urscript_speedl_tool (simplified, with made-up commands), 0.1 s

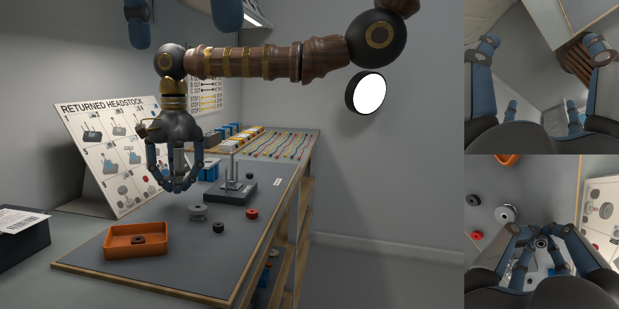R -134 248 743, 0 100 0, -30 0 95, 12, tips 0 -16 179, 15 0 179, 0 16 178, -17 0 179. L -112 -46 249, 0 100 0, 15 0 99, 195, tips 0 110 179, 110 0 179, 0 -110 179, -110 0 179. Base. Camera 322, 0 23 97, 100 0 0

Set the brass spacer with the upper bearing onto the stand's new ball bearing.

right: speedl(in_tool([-0.150, 0.039, -0.142, 0.00, -0.02, -0.11]), a=5)
right: rq_move(255)
right: set_thumb([0.000, 0.000, 0.000])
right: set_index([0.000, 0.000, 0.000])
right: set_middle([0.000, 0.000, 0.000])
right: set_ring([0.000, 0.000, 0.000])
left: speedl(in_tool([-0.003, -0.001, -0.001, 0.00, 0.00, 0.00]), a=5)
left: rq_move(0)
left: set_thumb([0.000, 0.000, 0.000])
left: set_index([0.000, 0.000, 0.000])
left: set_middle([0.000, 0.000, 0.000])
left: set_ring([0.000, 0.000, 0.000])
set_base([0.000, 0.000, 0.00])
